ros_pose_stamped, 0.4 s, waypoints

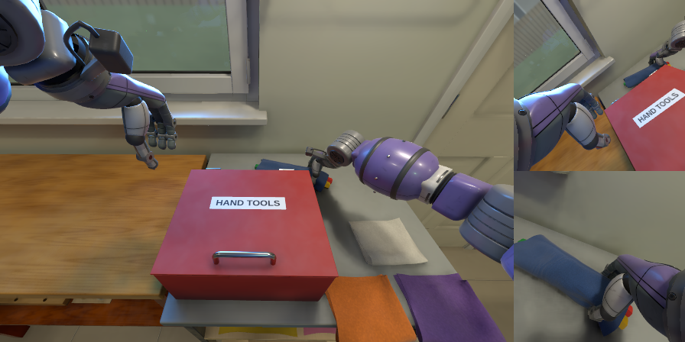R 655 -189 870, -3 19 -98, 98 -18 -7, 48, tips 15 17 124, 21 80 126, 4 79 125, -13 76 122. L 425 161 1153, -4 0 -100, -100 8 4, 40, tips 15 -20 124, 21 -75 125, 4 -75 125, -13 -75 122. Base. Head 0 42. Camera 161 0 1345, 74 0 -67, 0 -100 0
right_pose: {position: {x: 0.6549, y: -0.1892, z: 0.8702}, orientation: {x: -0.766, y: -0.636, z: -0.047, w: 0.082}}
right_gripper: {position: 0.0477}
right_thumb: {thumb_x: 0.0154, thumb_y: 0.0167, thumb_z: 0.1243}
right_index: {index_x: 0.0209, index_y: 0.0799, index_z: 0.1255}
right_middle: {middle_x: 0.0040, middle_y: 0.0788, middle_z: 0.1254}
right_ring: {ring_x: -0.0126, ring_y: 0.0761, ring_z: 0.1219}
left_pose: {position: {x: 0.4250, y: 0.1615, z: 1.1528}, orientation: {x: 0.676, y: -0.736, z: -0.014, w: 0.012}}
left_gripper: {position: 0.0399}
left_thumb: {thumb_x: 0.0146, thumb_y: -0.0197, thumb_z: 0.1241}
left_index: {index_x: 0.0214, index_y: -0.0746, index_z: 0.1251}
left_middle: {middle_x: 0.0039, middle_y: -0.0746, middle_z: 0.1251}
left_ring: {ring_x: -0.0127, ring_y: -0.0747, ring_z: 0.1219}
base: {forward: 0.0000, left: 0.0000, turn_left: 0.000}
head: {pan: -0.001, tilt: 0.731}

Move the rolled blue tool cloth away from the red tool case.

right_pose: {position: {x: 0.6456, y: -0.2133, z: 0.8705}, orientation: {x: -0.753, y: -0.651, z: -0.052, w: 0.083}}
right_gripper: {position: 0.0330}
right_thumb: {thumb_x: 0.0154, thumb_y: 0.0247, thumb_z: 0.1233}
right_index: {index_x: 0.0208, index_y: 0.0752, index_z: 0.1253}
right_middle: {middle_x: 0.0041, middle_y: 0.0756, middle_z: 0.1249}
right_ring: {ring_x: -0.0124, ring_y: 0.0750, ring_z: 0.1220}
left_pose: {position: {x: 0.4247, y: 0.1610, z: 1.1527}, orientation: {x: 0.677, y: -0.736, z: -0.014, w: 0.012}}
left_gripper: {position: 0.0401}
left_thumb: {thumb_x: 0.0148, thumb_y: -0.0203, thumb_z: 0.1241}
left_index: {index_x: 0.0214, index_y: -0.0741, index_z: 0.1250}
left_middle: {middle_x: 0.0039, middle_y: -0.0741, middle_z: 0.1251}
base: {forward: 0.0001, left: 0.0004, turn_left: 0.000}
